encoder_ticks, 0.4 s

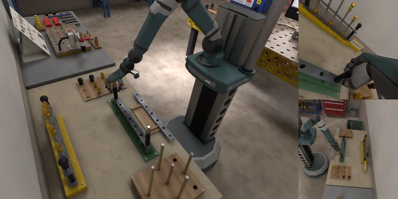R joints 22 35 118 -11 -3, 558 -185 117, 0 -3 -100, 94 -33 1, 21, tips 15 30 124, 24 65 125, 6 66 125. Torso joints 628. Base. Camera 881 586 837, -43 -59 -69, -83 55 5
2296,2450,3395,1922,2014,21,15,30,124,24,65,125,6,66,125,628,0,0,2048

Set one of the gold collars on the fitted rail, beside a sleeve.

2296,2450,3395,1922,2014,44,15,17,124,24,76,126,6,76,125,628,0,0,2048
